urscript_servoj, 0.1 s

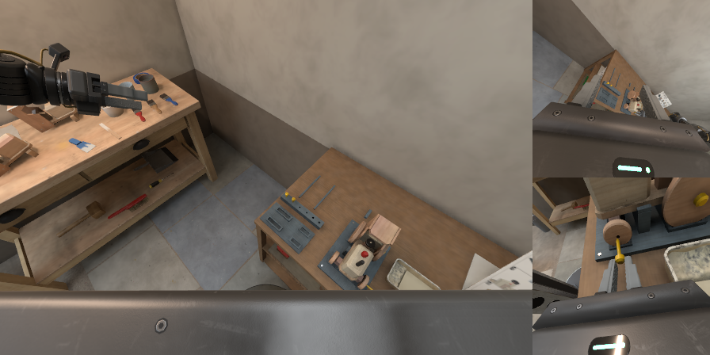R joints -2 58 -105 70 62 27 -125, 168 -405 818, 60 63 -50, 72 -69 0, 14. L joints 92 73 -80 108 -42 24 -54, 557 316 1334, 44 -75 -50, -43 -66 61, 70. Torso joints 936. Base. Head 0 55. Camera 122 0 1622, 57 0 -82, 0 -100 0
servoj([-0.0423, 1.0183, -1.8350, 1.2291, 1.0837, 0.4709, -2.1854]) # right
rq_move(222) # right
servoj([1.6024, 1.2823, -1.3971, 1.8929, -0.7297, 0.4172, -0.9466]) # left
rq_move(93) # left
set_torso([0.936])
set_base([0.000, 0.000, 0.0000])
set_head([-0.0018, 0.9592])

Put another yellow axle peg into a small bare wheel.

servoj([-0.0362, 1.0191, -1.8360, 1.2340, 1.0780, 0.4682, -2.1875]) # right
rq_move(238) # right
set_base([0.000, 0.000, 0.0003])
